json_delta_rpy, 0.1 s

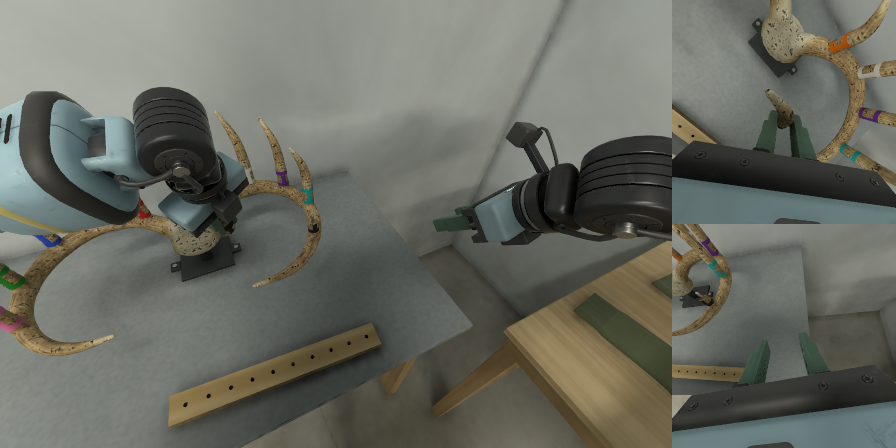R 509 -193 232, 57 36 -74, 53 -85 0, 41. L 524 189 208, 33 13 -94, 83 -52 22, 18. Base. Head 0 46. Camera 197 -3 539, 70 0 -71, 0 -100 0

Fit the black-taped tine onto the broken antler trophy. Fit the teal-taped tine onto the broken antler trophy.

{"left": {"grip": 0.01}, "base": {"forward": 0.9, "left": 0.9, "turn_left": 0.0}}
